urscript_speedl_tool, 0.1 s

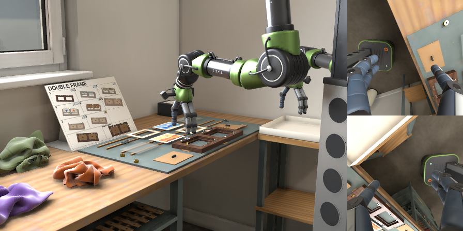R 504 336 1756, 0 100 0, 44 0 -90, 111, tips 0 -65 145, 12 64 147, -12 64 147. L 31 338 1424, 0 100 0, -43 0 90, 112, tips 0 65 145, 12 -64 147, -12 -64 147. Base. Camera 508, 0 21 98, 100 0 0

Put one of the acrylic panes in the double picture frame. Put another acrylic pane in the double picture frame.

speedl(in_tool([-0.003, 0.005, -0.003, 0.00, 0.00, 0.00]), a=5) # right
rq_move(29) # right
set_thumb([0.000, 0.000, 0.000]) # right
set_index([0.000, 0.000, 0.000]) # right
set_middle([0.000, 0.000, 0.000]) # right
speedl(in_tool([0.003, -0.005, -0.001, -0.02, -0.01, 0.00]), a=5) # left
rq_move(28) # left
set_thumb([0.000, 0.000, 0.000]) # left
set_index([0.000, 0.000, 0.000]) # left
set_middle([0.000, 0.000, 0.000]) # left
set_base([0.097, -0.054, 0.11])
